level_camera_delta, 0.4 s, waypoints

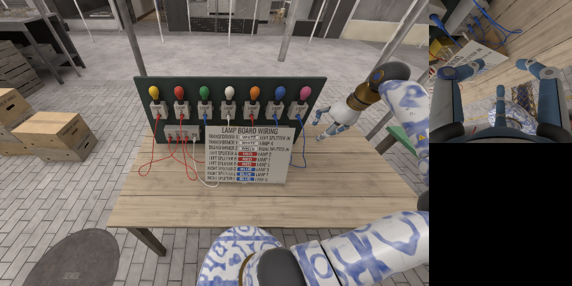R 423 428 482, -11 96 25, 40 27 -88, 63, tips 0 -40 147, 34 20 147, -34 20 147. Base. Head 0 46. Camera 775, 0 72 70, 100 0 0

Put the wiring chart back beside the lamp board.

R519462418499500501503t500499500i501501500m499501500 B500500500 E499500
